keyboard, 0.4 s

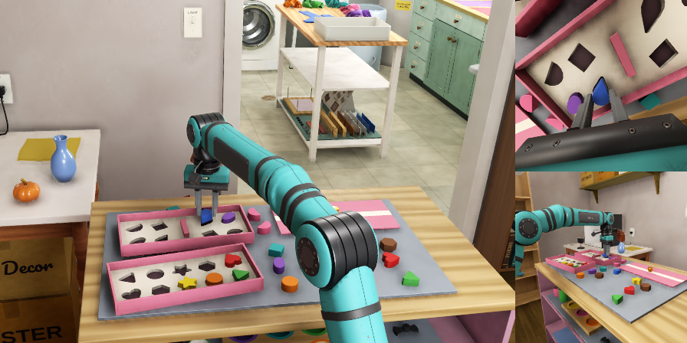R -97 797 1396, 0 100 0, -100 0 5, 28. Base. Camera 852, 2 44 90, 100 -4 0

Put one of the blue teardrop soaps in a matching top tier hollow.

> d1 f6 w1 x8
